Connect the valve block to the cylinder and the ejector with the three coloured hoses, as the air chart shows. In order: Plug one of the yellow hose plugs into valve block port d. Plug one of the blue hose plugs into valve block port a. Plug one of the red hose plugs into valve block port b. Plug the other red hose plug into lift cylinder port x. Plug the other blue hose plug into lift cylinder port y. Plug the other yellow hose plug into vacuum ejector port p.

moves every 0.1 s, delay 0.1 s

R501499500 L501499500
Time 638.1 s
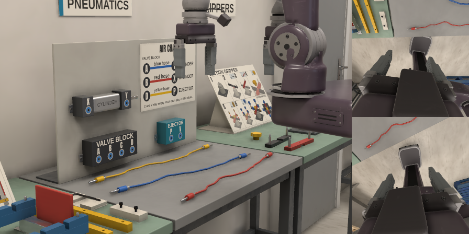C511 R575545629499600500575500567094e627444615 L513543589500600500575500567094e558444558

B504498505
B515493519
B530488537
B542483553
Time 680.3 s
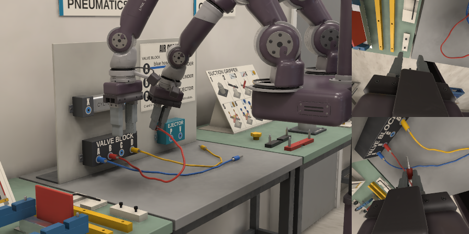C511 R481589647466594501585530544015e550486648 L468578573501600500559500581039e509464572

R460489484491484521500
R462488485490485520500
R465488485490485518500
R468489487490485516500
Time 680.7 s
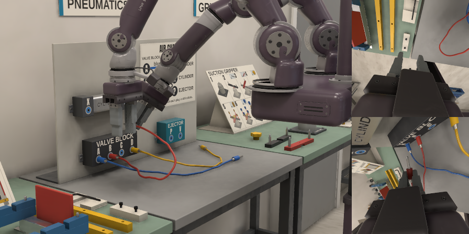C511 R465585640445581479562556555015e552495651 L468578573501600500559500581039e509464572

R474491491491488512500
R481494495492491508500
R489496497495495505500
R495497499497497503500
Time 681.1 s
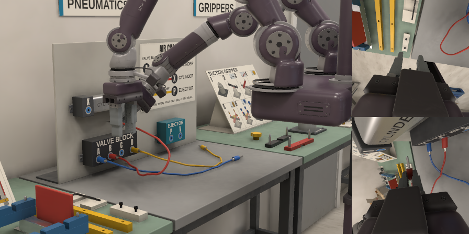C511 R455582636439569461544570556015e552509654 L468578573501600500559500581039e509464572

hold
hold
hold
hold
hold
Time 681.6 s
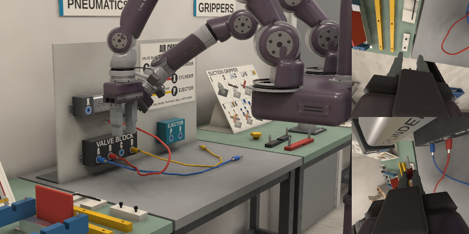C511 R454582636439568459542572556015e551511655 L468578573501600500559500581039e509464572

R498495497
R494489493
R488483490
R485480488
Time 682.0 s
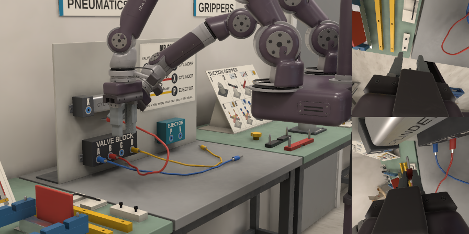C511 R452579634439568459542571556015e550510655 L468578573501600500559500581039e509464572

R486482491
R490488495
R493492499
R496496502
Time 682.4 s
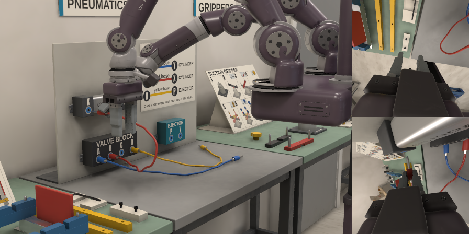C511 R446574631439568459542571556015e546508653 L468578573501600500559500581039e509464572

R497498503
R496499504
R495498505500500501500
R495499505
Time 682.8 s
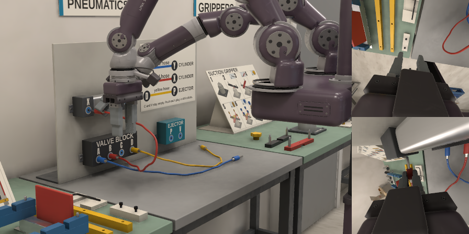C511 R444573632439568459542571556015e544509653 L468578573501600500559500581039e510464572

R497499504
hold
R502498501500501500500
hold
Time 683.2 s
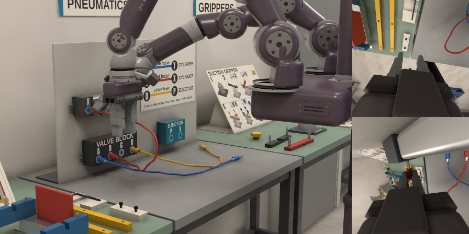C511 R442573633438567459541572556015e543510654 L468578573501600500559500581039e510464572

hold
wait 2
R497499504
R493499507
R490499509
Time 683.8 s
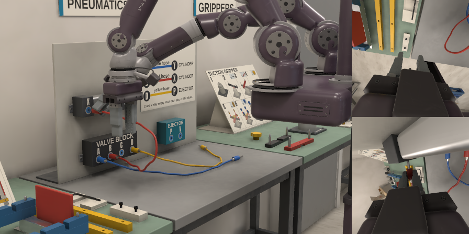C511 R441573633439568459542572556015e542511654 L468578573501600500559500581039e510464572

R488499511
R489499511
R486499512
R484499513
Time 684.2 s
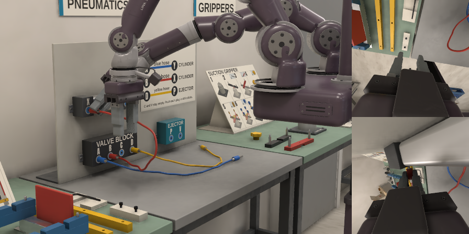C511 R440573635440568458541571556015e539514655 L469578573500600500559500581039e509465572

R485499513
R491499509
hold
hold
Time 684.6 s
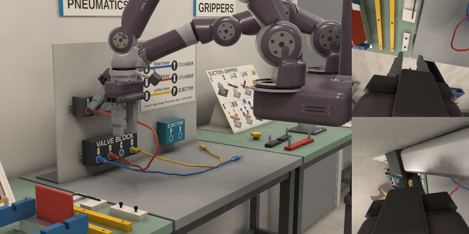C511 R437573636440568458542571556015e538516656 L469578573500600500559500581039e509465572

hold
R496498506
R500498502
R503498500
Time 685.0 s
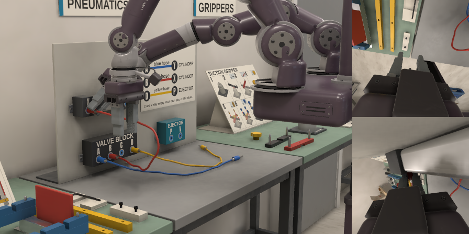C511 R437573636440568458542572556015e538516656 L469578573500600500559500581039e509465572

R504498500
R504498500
hold
hold
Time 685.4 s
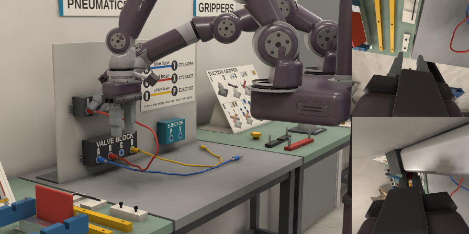C511 R437573636439567459541572556015e540514656 L468578574501600500559500581039e509464572

hold
R503498501500500500525
hold
R503497501
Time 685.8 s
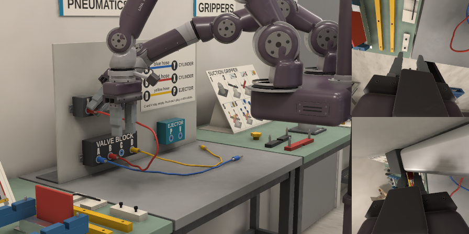C511 R437573636439567459541572556035e540514656 L468578573501600500559500581039e510464572

R503497500
R508496501
R516495503
R528494509502500499500
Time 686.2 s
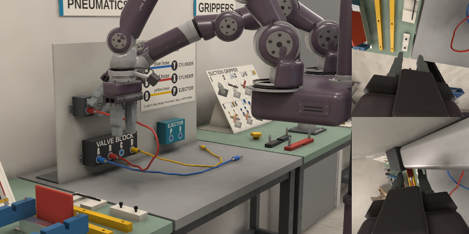C511 R440572636438567459542572556040e541512656 L468578573501600500559500581039e510464572

R538496515505501497500
R547501522512504490500
R552508527518507483500e517458494 Le500501500
R551510529521512480500
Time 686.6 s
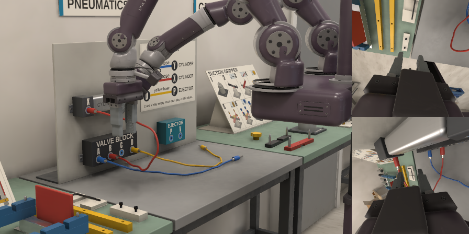C511 R458573645445580474553557563040e551496655 L469578573501600500559500581039e510465572

R549511529520517479500
R548511528518519479500
R548512529517520478500
R549512530515520477500
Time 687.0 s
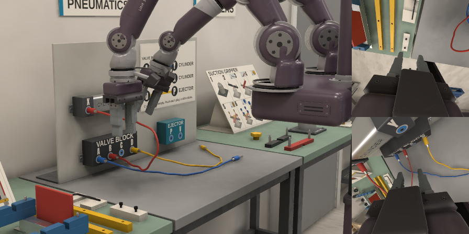C511 R475578655465594503577527558040e553486652 L468578573501600500559500581039e510465572

R550513530512521478500
R553515529506523482500
R555518529501525487500e505504512
R556519529498525489500e507504517
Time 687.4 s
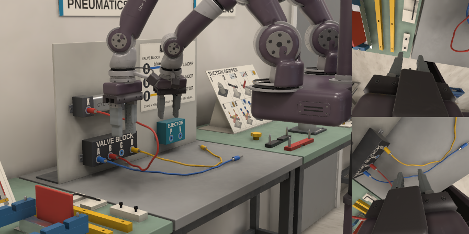C511 R495584667496598521594497533040e553486652 L468578573501600500559500581039e510465572

R556520528497525489500e505506519
R555520527498526488500
R554522527499526488500
R553524527501525490500
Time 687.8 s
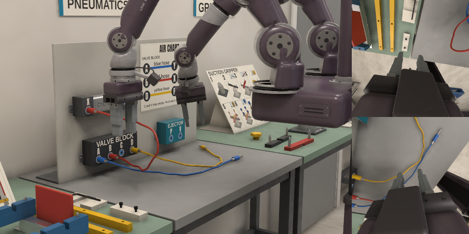C511 R517593679517597515599483498040e555488660 L468578573501600500559500581039e510465572

R551525528504525494500
R550527528508525500500
R547528527510524505500e512507519
R540527524510522508500
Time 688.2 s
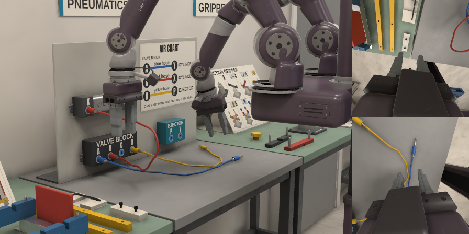C511 R537604691527596513590480462040e558492669 L468578573501600500559500581039e510465572

R531526519510519509500
R521523513508514508500
R513517508506510507500
R507512505504507505500
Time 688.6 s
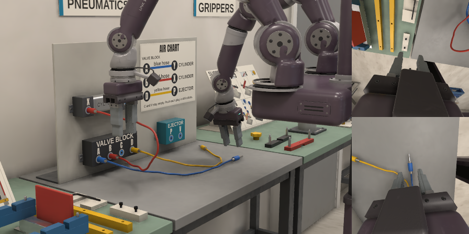C511 R548615699519596518580495440040e563496675 L468578573501600500559500581039e509465572

R503507502502504503500
R501503501
hold
hold
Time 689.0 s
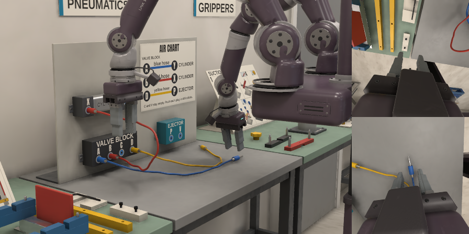C511 R549618700517597519576500435040e565499675 L468578573501600500559500581039e509465572

hold
R501504499
R501510499
R501516499500501500500
R501519499
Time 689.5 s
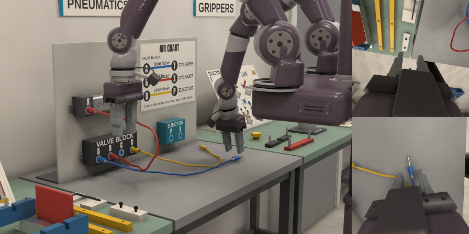C511 R549621699517597519576500435040e565501675 L468578573501600500559500581039e509465572

R500517500
R500512500
R501507500
hold
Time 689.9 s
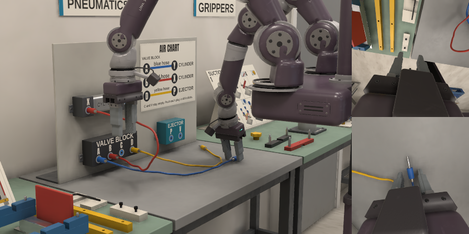C511 R549627699517597519576499435040e563507676 L468578573501600500559500581039e509465572

R501501500
hold
hold
R501500500500500500461
R501499500
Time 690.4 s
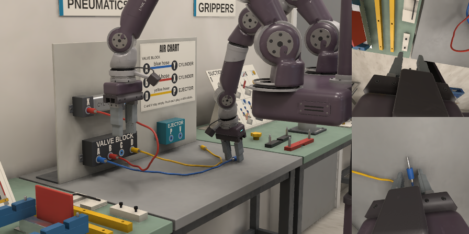C511 R549627699517597519576500435039e563508676 L468578573501600500559500581039e509465572

hold
hold
hold
R501492499498500497500
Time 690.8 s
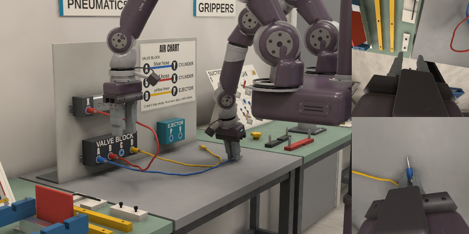C511 R549627699517597519576500435015e563508676 L468578573501600500559500581039e509465572

R499484498496499493500
R495476495493496490500
R491470492491490488500
R483466489489482489500
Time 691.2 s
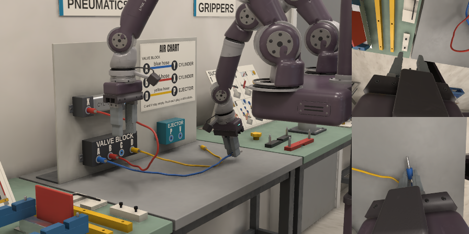C511 R548622698524596515577490437015e560504677 L468578573501600500559500581039e509465572

R476465487488476492500
R470465485489473497500
R466466484491472501500
R463468484492471504500
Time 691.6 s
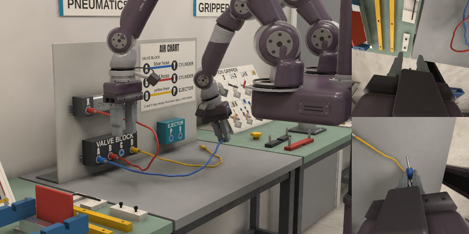C511 R537606692530595511592474472015e556493671 L468578573501600500559500581039e510465572

R460470484493470505500
R458471484493470507500
R457473484494471509500
R458476484494474515500
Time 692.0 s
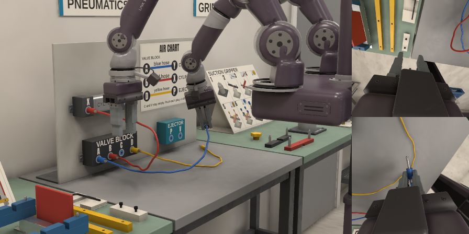C511 R520594685518598512597481515015e555486665 L468578573501600500559500581039e510465572

R459479485493477521500
R461481486491479524500
R462482487491480525500
R463483489492481525500
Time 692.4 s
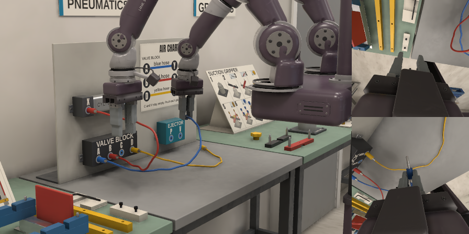C511 R505586679491599505590506544015e558481664 L468578573501600500559500581039e510465572

R463484490493482524500
R467487492494483521500
R472489494495485518500
R479492496495488513500
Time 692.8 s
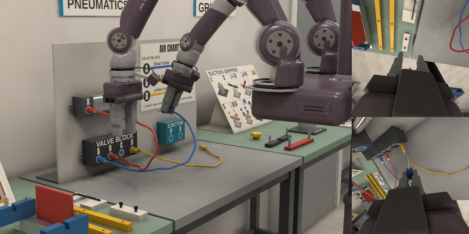C511 R490580674461591489568537564015e562482665 L468578573501600500559500581039e509465572

R485495499495491509500
R491497500496495505500
R496498500498497503500
hold
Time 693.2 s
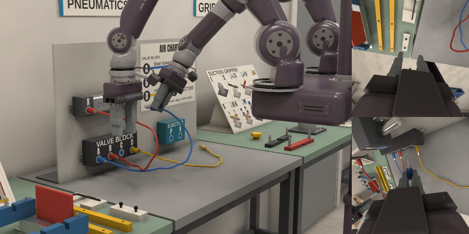C511 R482578673452585477553549569015e562487668 L468578573501600500559500581039e510465572

R501499500
hold
hold
hold
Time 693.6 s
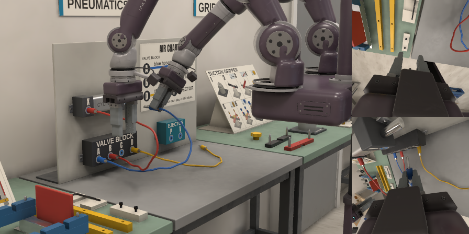C511 R482578672451584476552550570015e562488668 L468578573501600500559500581039e510465572

R497497496
R491494491
R483491486
R478489483
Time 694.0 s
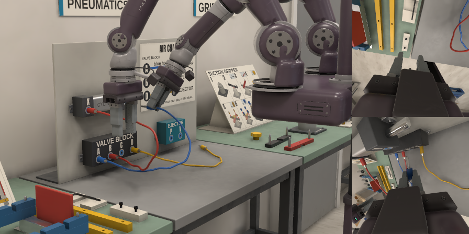C511 R479577670451584476552550570015e561487667 L468578573501600500559500581039e510465572

R480490488
R485493494
R490496500
R494498502
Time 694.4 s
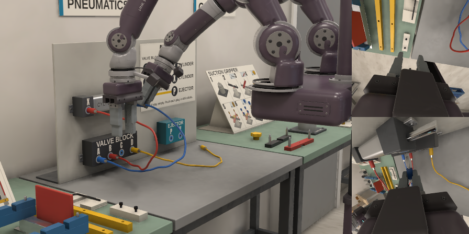C511 R471573665451584476552550570015e556488665 L468578573501600500559500581039e510465572

R497499503
R496498504
R495498505
R495499505
